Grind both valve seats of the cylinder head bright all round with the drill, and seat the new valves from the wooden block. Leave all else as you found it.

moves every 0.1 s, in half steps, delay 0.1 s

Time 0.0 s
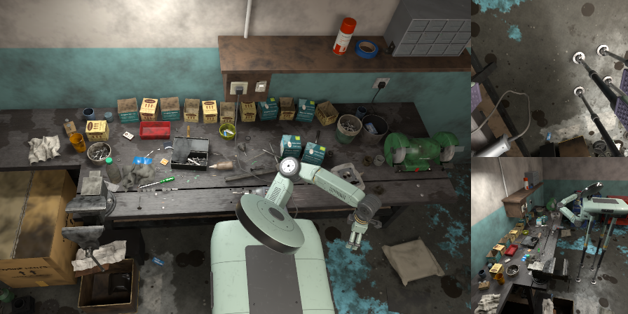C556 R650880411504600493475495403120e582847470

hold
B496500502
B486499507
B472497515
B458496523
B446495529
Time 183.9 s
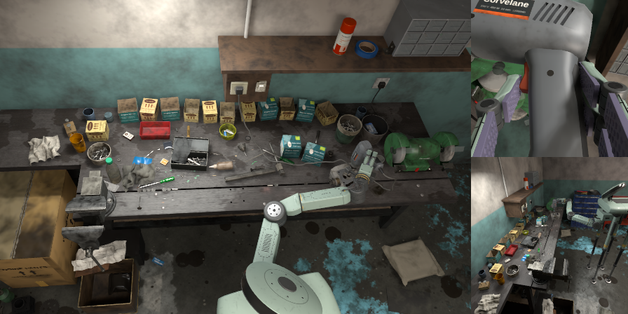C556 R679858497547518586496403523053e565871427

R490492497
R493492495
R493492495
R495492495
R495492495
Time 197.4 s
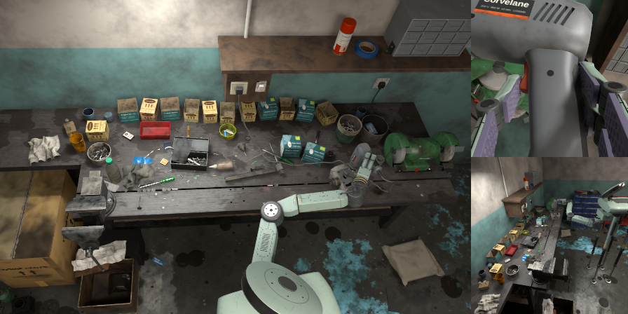C556 R678859493547516587494402520052e562873428

R501492490
R503494492
R505494493
R505494493
R505492493e510484497
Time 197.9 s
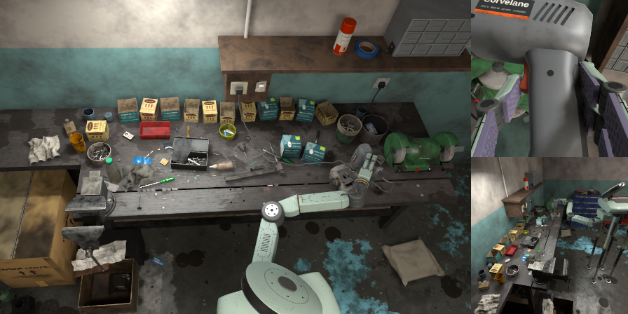C556 R679859492547515587495402520052e563873427

R505492495
R507492495
R507494495
R507494495
R507492497
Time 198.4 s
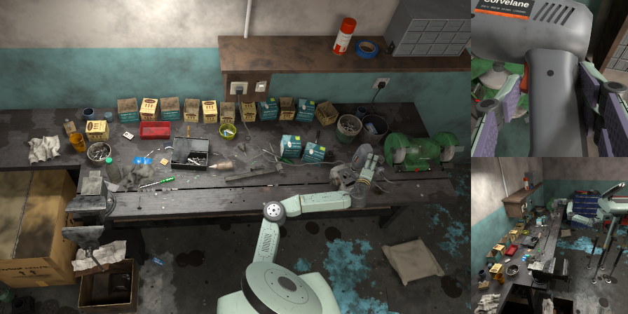C556 R680859492546516587496402520052e565871427

R506492499
R506490499
R506490499
R506490499
R504490501
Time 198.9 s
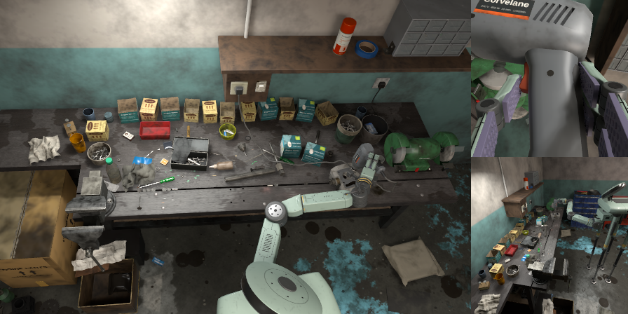C556 R681859493546517587497402521052e567871426

R504490501
R504490503
R502492502
R499490504
R499490504
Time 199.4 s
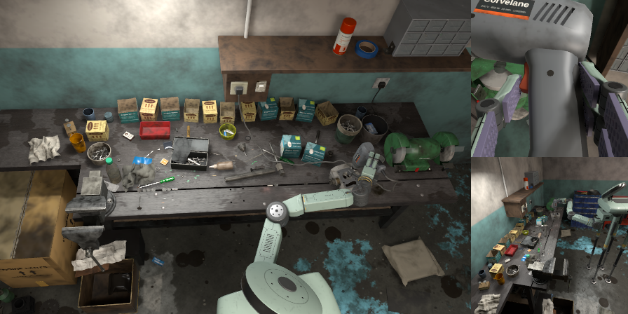C556 R682859495546518587498402522052e567870426

R499490504
R497492504
R497490504
R495492503
R495492503
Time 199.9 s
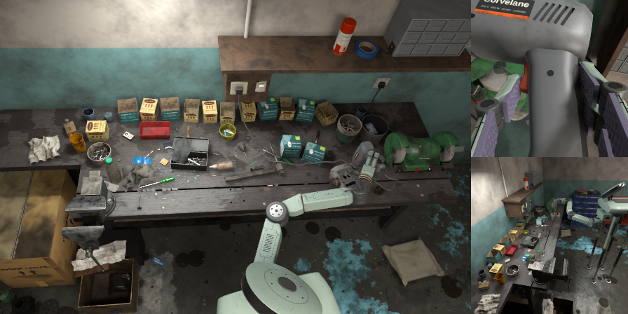C556 R681859496546519587497403523052e567870426

R493492503
R493490503
R494490501
R494492501
R492492501
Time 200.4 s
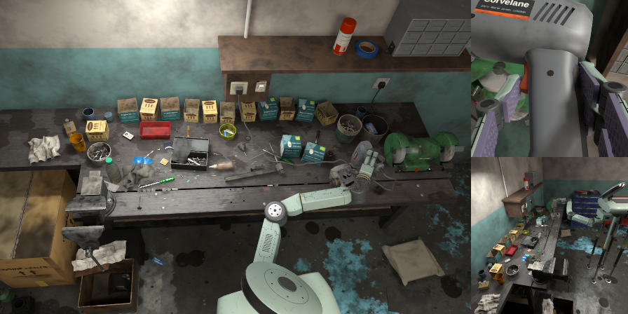C556 R680859496546519587496403523052e566871426

R492492499
R492492499
R492492497
R490490497
R492492497
